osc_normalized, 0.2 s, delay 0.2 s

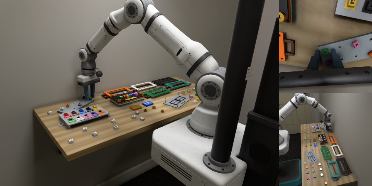R 673 169 31, 1 0 -100, -24 97 0, 28. Camera -328 664 498, 71 -59 -37, -63 -78 3

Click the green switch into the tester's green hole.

[0.000, 0.000, 0.004, 0.000, 0.000, 0.000, 1.00]
